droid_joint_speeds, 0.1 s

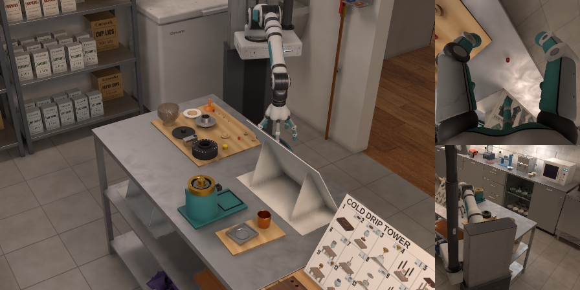R joints 6 62 53 0 64 -30, 770 -70 863, 0 0 -100, 91 40 0, 144, tips 0 -79 147, 77 -25 147, 48 66 147, -48 66 147, -77 -25 147. Torso joints 662. Base. Camera 2788 -668 2146, -83 14 -54, 16 99 1

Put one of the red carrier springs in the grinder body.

[0.00, 0.04, 0.00, 0.00, -0.04, 0.00, 0.18, 0.000, 0.011, 0.004, -0.031, 0.010, 0.005, -0.021, -0.028, 0.004, 0.021, -0.028, 0.005, 0.031, 0.010, 0.005, 0.000, 0.000, 0.000, 0.00]
